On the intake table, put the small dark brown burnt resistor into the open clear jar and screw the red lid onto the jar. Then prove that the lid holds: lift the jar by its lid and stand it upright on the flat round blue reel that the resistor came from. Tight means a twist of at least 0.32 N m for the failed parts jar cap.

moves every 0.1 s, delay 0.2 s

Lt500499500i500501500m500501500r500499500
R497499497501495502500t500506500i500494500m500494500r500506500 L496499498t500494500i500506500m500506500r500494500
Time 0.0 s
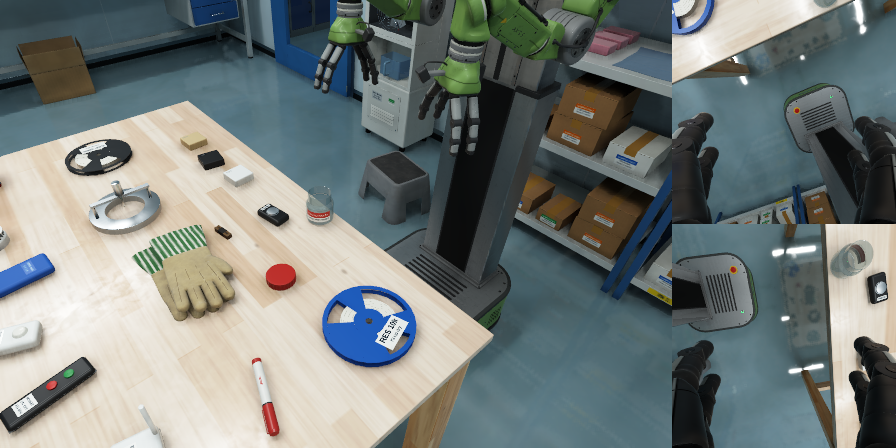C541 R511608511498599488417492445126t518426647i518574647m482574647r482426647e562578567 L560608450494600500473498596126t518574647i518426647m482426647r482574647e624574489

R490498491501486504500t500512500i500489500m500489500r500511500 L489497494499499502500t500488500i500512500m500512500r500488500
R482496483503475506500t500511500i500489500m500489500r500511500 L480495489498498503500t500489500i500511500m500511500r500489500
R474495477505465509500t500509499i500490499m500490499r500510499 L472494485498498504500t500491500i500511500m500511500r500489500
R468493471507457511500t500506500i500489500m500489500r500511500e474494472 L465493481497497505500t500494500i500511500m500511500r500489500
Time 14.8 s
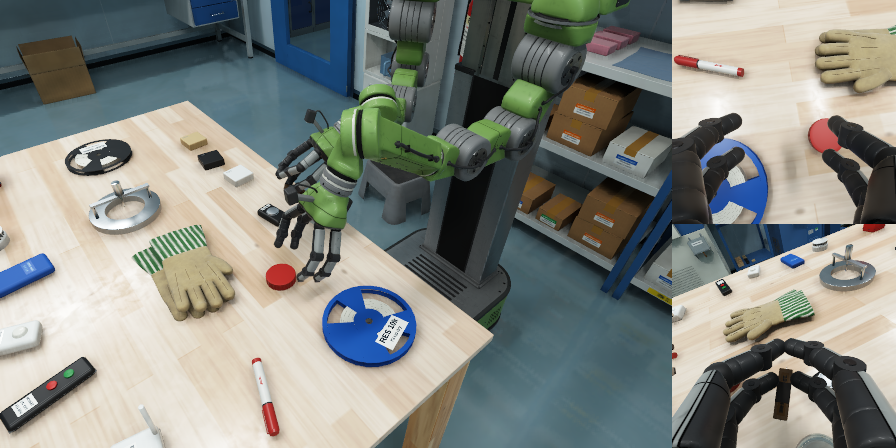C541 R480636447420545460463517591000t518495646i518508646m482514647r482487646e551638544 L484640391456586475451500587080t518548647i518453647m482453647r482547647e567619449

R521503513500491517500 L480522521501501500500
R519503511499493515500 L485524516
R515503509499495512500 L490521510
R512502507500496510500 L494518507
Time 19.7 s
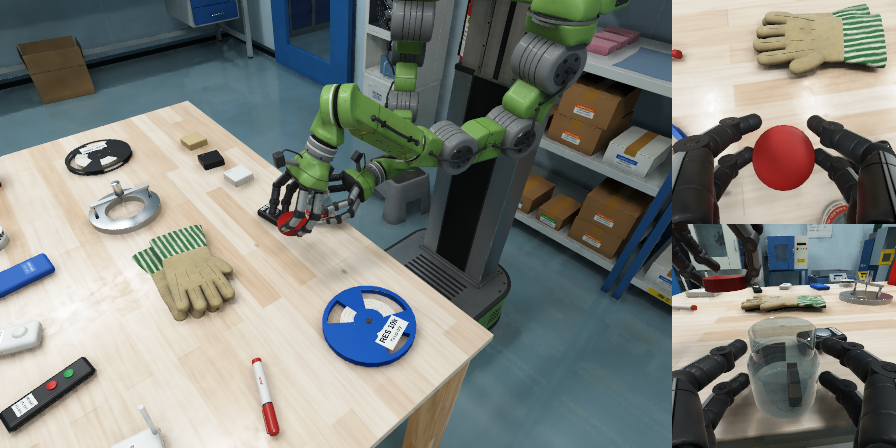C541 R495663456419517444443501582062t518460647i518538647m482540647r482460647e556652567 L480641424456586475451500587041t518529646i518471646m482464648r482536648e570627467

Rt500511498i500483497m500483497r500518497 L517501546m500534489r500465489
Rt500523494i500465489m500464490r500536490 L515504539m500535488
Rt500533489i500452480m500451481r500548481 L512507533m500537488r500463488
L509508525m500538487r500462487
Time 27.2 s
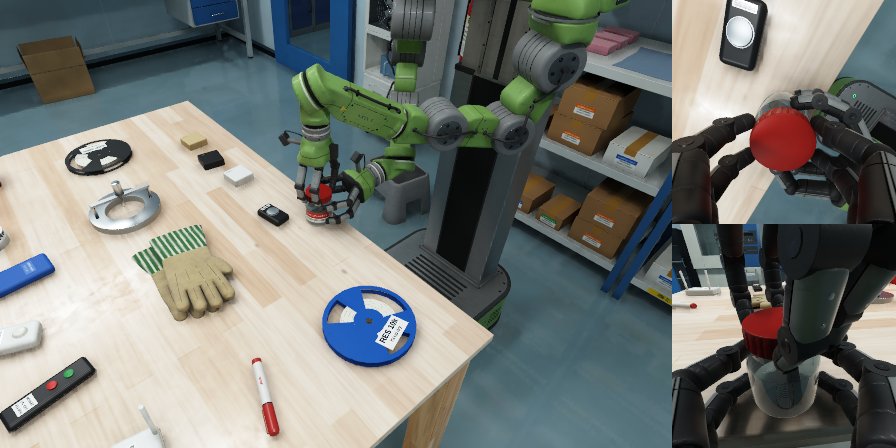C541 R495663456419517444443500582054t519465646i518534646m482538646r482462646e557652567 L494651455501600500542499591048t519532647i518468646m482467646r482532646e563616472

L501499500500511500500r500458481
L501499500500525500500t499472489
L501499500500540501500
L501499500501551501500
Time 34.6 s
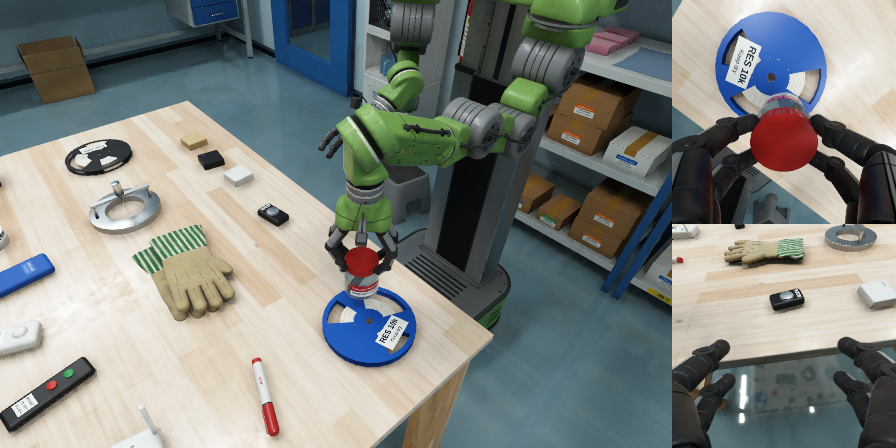C541 R506646481436562454444504583100t519442647i518558646m482558647r482442647e558645576 L517641384500600501400500510045t520530646i518469646m482469646r482530645e569601435

L505510485499497500500i504542481m504542480r504459482
L503506492i504542481m504542480r504459482
L502502498499499501500t498473490i504542481m504542481r504459482
Li504542481m504542481r504459482
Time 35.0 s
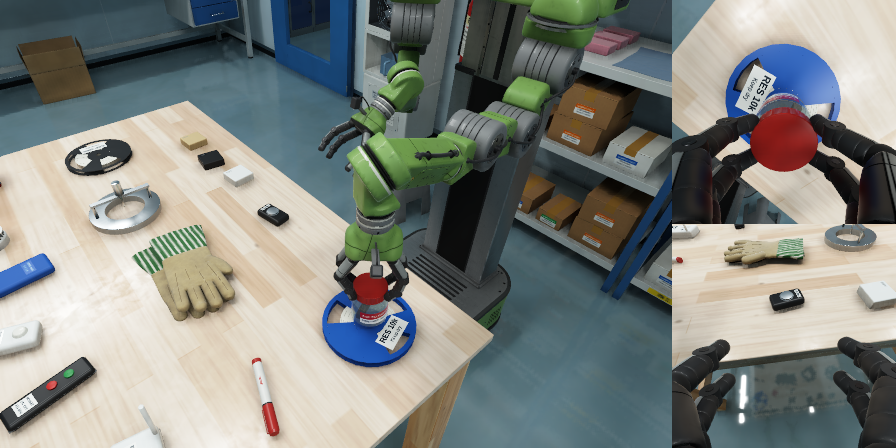C541 R506646481436562454444504583100t519442647i518558646m482558647r482442647e558645576 L519646375501600501400501504045t520530646i518469646m482469645r482531645e569603430

Li504542481m504542481r504459482
L500499501i504542481m504542480r504459482
Li504542481m504542480r504459482
R500500501 Li504542481m504542480r504459482
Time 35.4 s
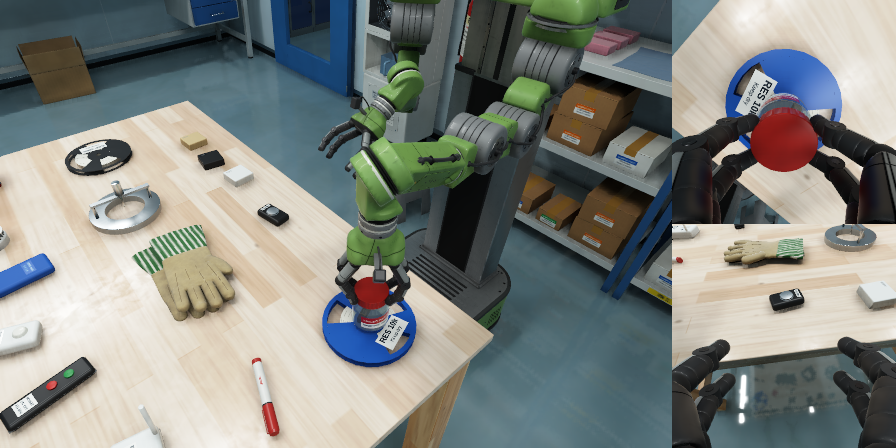C541 R506646481436562454444504583100t519442647i518558646m482558647r482442647e558645576 L520646375500600500400500503045t519530646i518470646m482469645r482531645e569604430

R499500501 Li504542481m504542480r504459482
Li504542481m504542480r504459482
Li504542481m504542480r504459482
Li504542481m504542480r504459482
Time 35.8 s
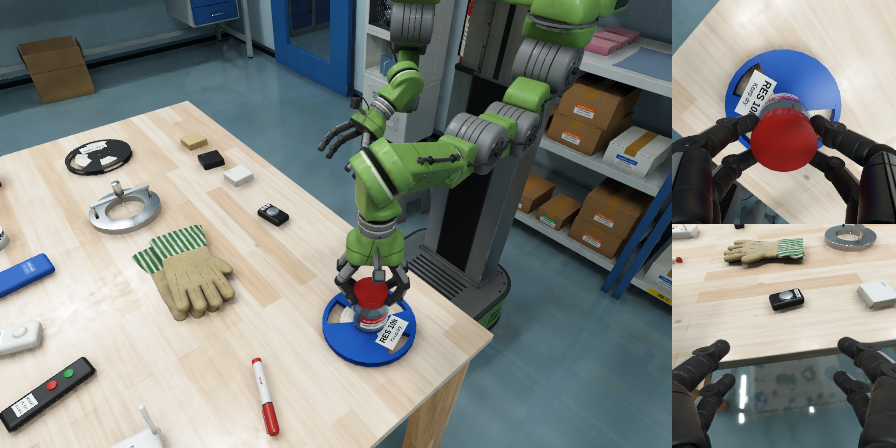C541 R506646481436562454444504583100t519442647i518558646m482558647r482442647e558646576 L519646375500600500400500503045t519530646i518470646m482469645r482531645e569604430

L501499501i504542481m504542480r504459482
Li504542481m504542480r504459482
L501501501i504542481m504542480r505459482
L501503501i505542481m504542480r505459482
L501505500i505542481m504542480r505459482
L501504500i505542481m505542480r505459482
L501504500i505542481m505542480r505459482
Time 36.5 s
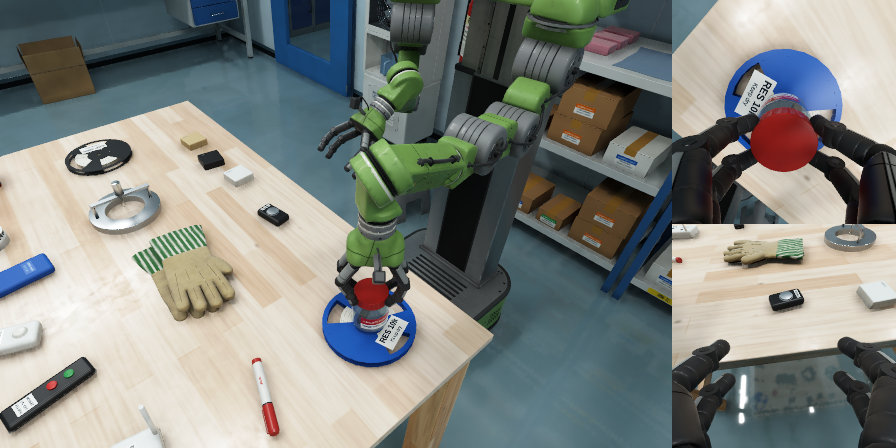C541 R506646481436562454444504583100t519442647i518558646m482558647r482442647e558646576 L519648375500600500400500503045t519530646i518470646m482469645r482531645e569605430

L501504501i505542481m505542480r505459482
L501505501i505542481m505542480r505459482
L501505502i505542481m505542480r505459482
L500499501500500500500i505542481m505542480r505459482
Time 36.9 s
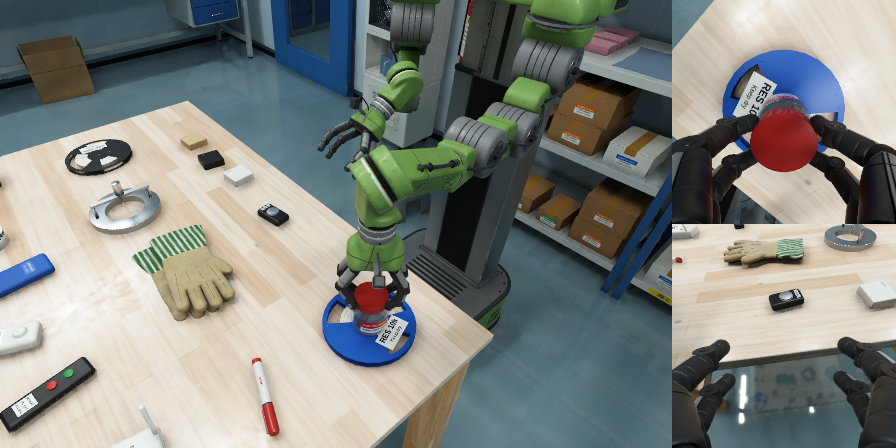C541 R506646481436562454444504583100t519442647i518558646m482558647r482442647e558646576 L520649374500600500400500503045t519530646i518470646m482469645r482531645e570606430

L500499501i505542481m505542481r505459482
Li505542481m505542481r505459482
Li505542481m505542481r505459482
Li505542481m505542481r505459482
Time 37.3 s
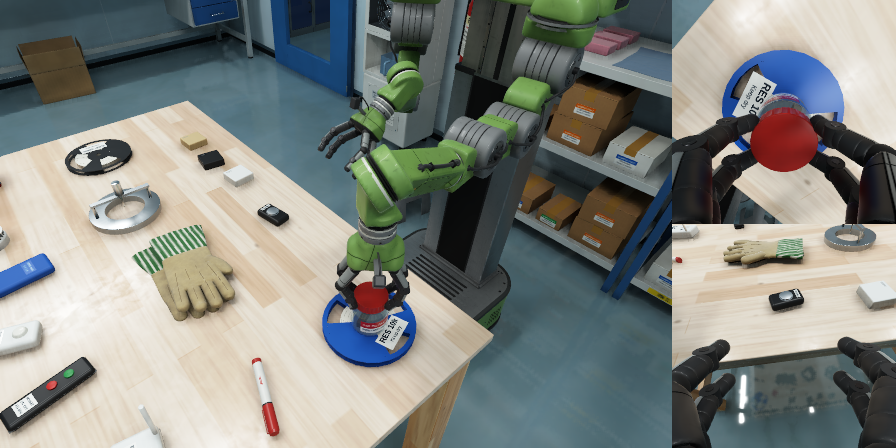C541 R506646481436562454444504583100t519442647i518558646m482558647r482442647e558646575 L519649374499600500400499503045t519530646i518470646m482469645r482531645e570606430

Li505542481m505542480r505459482
Lt499475492i503538484m503539484r503462485
L501499501500500499500t499489497i502519495m502519495r502482495
Lt500501500i500500501m500500501r500500501
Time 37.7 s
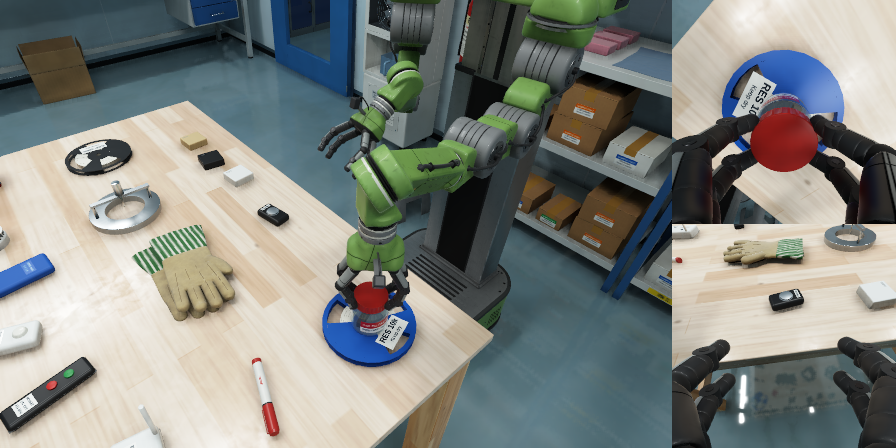C541 R506646481436562454444504583100t519442647i518558646m482558647r482442647e558646576 L519649374499600500400499503045t519530646i518470646m482469645r482531645e570606430

Li500499500m500499500r500501500
Lt500501500i500499500m500499500r500501500
Lt500501500i500499500m500499500r500501500
Lt500503500i500497500m500497500r500503500
L500494501t499510500i500489500m500490500r500510500
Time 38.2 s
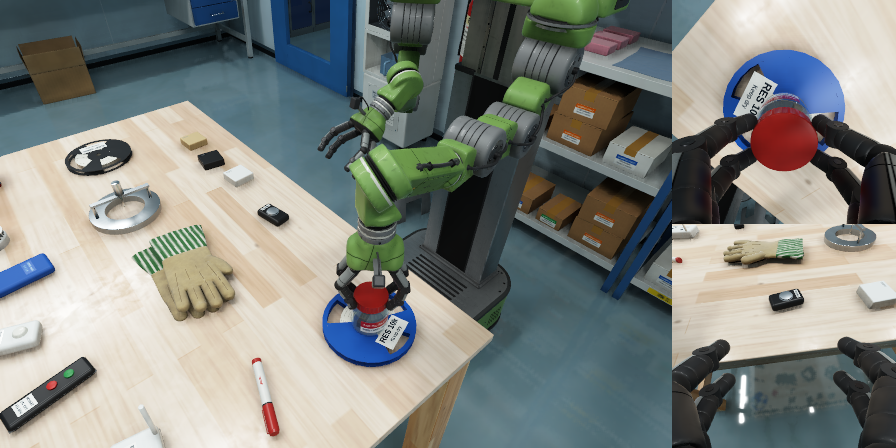C541 R506646481436562454444504583100t519442647i518558646m482558647r482442647e558646576 L520649375500600500400500503050t519533646i518467646m482467646r482533646e569606430

L500488502t499517500i500482499m500482500r500517500
L501479502498500501500t499518500i500481499m500481500r500518500
L503474503497500503500t500515500i500484500m500485500r500516500
L505474505494500505500i500491500r500509500
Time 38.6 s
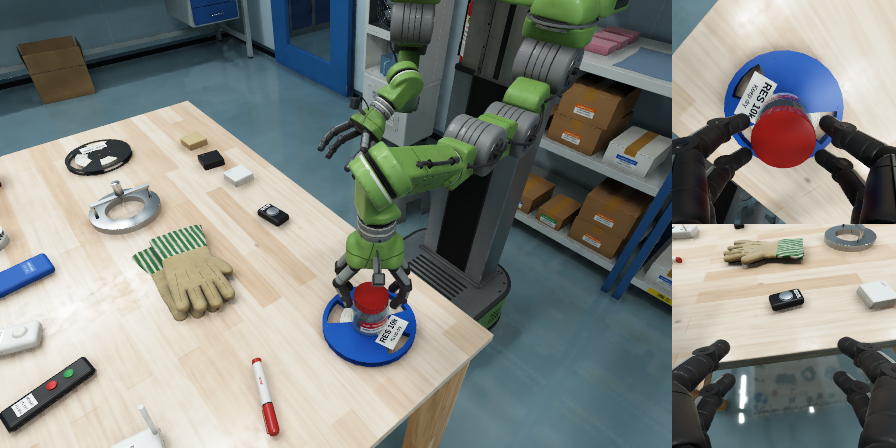C541 R506646481436562454444504583100t519442647i518558646m482558647r482442647e558646576 L519646375500600500400500503077t519547646i518454646m482454647r482546646e569603431

L507478507491500508500e514509515
L507484509490500509500i500499500e517516520
L508486509489500510500
L507488509489500509500
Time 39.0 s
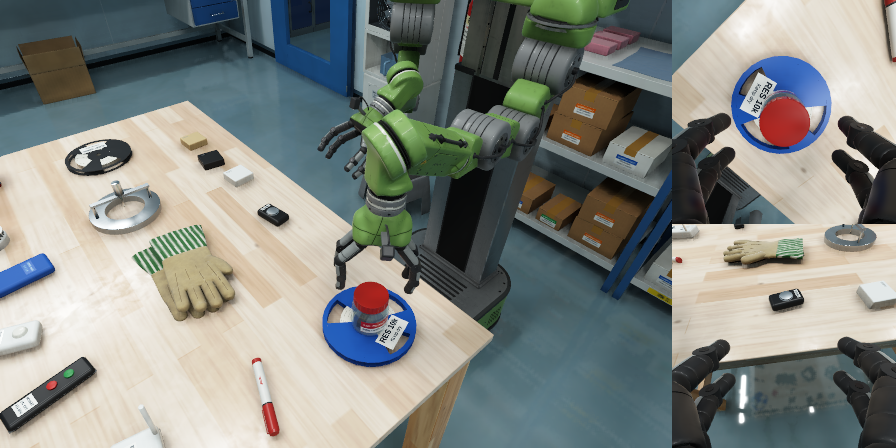C541 R506646481436562454444504583100t519442647i518558646m482558647r482442647e558646575 L521636376491599489400491504100t519558646i518442646m482443647r482557646e575606437

L507489508490500509500
L506491507491500508500
L506492506492500507500
L505493506493500506500
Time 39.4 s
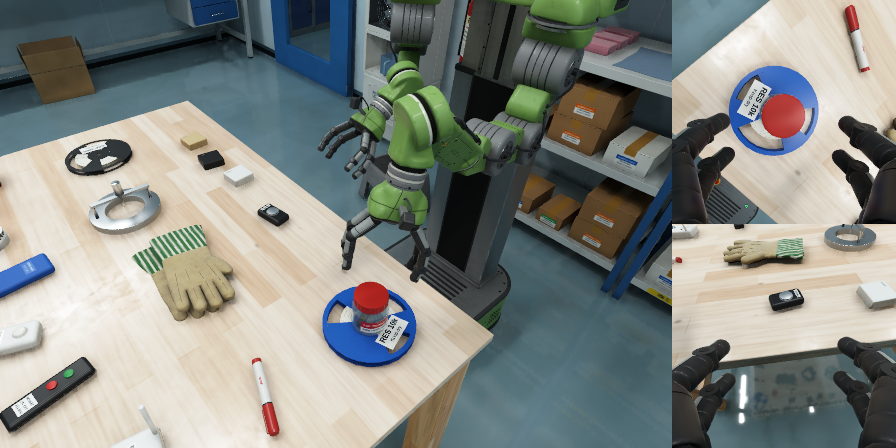C541 R506646481436562454444504583100t519442647i518558646m482558647r482442647e558646575 L523632379478594474403478506101t519558646i518442646m482443646r482557646e581616443

L504494505494500505500
L503495504495500504500
L503496503496500503500
L502497503498500502500
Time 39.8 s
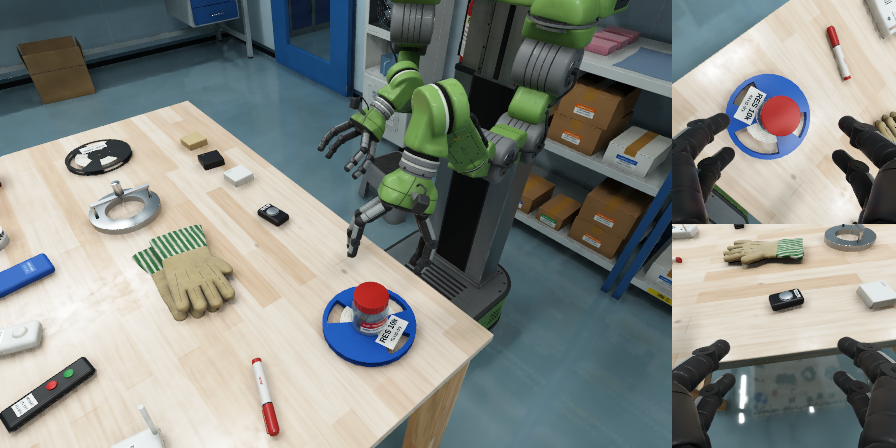C541 R506646481436562454444504583100t519442647i518558646m482558647r482442647e558646575 L525629381470589465405471509101t519558646i518442646m482443646r482557646e584622447

hold
L501499501
hold
hold
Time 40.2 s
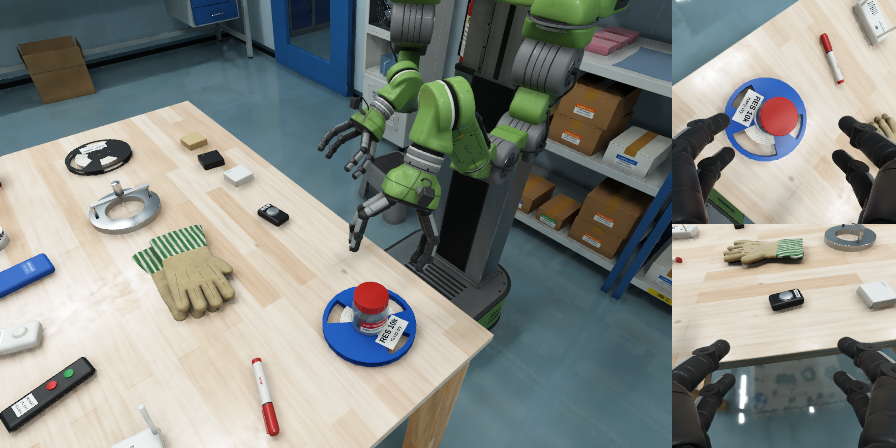C541 R506646481436562454444504583100t519442647i518558646m482558647r482442647e558646575 L525628381468587463405469509101t519558646i518442646m482443646r482557646e585623448

hold
hold
hold
hold
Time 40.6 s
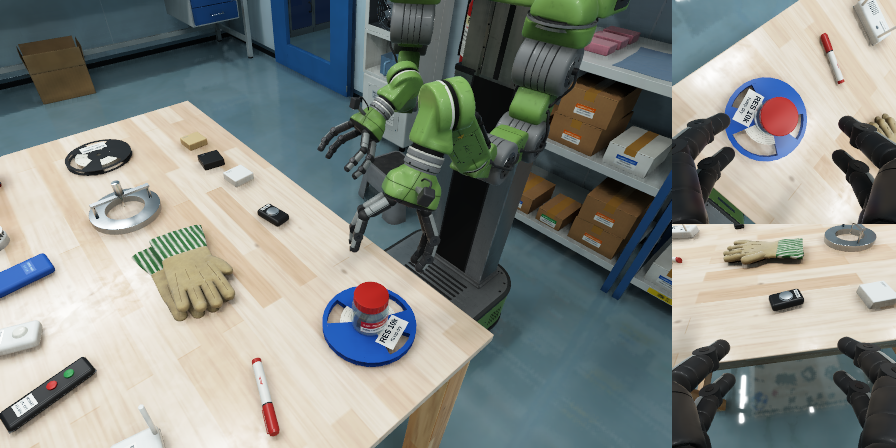C541 R506646481436562454444504583100t519442647i518558646m482558647r482442647e558646575 L526628381468587463405469509101t519558646i518442646m482443646r482557646e585623448

hold
hold
hold
hold
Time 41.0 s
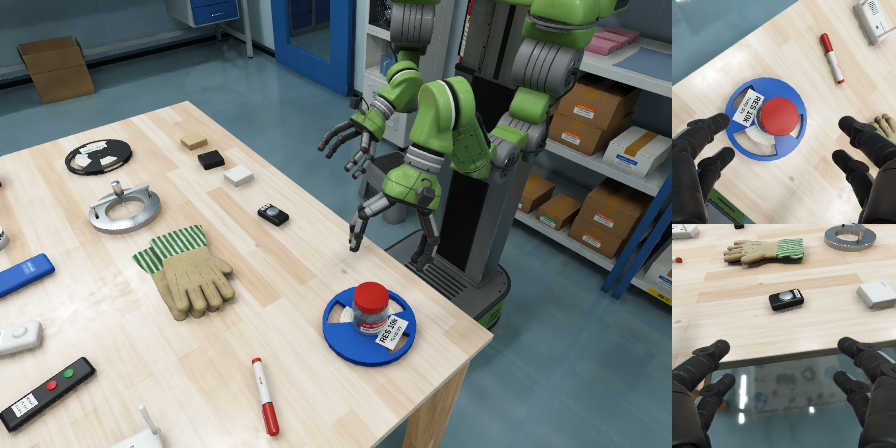C541 R506646481436562454444504583100t519442647i518558646m482558647r482442647e558646575 L526628381468587463405469509101t519558646i518442646m482443646r482557646e585623448

done
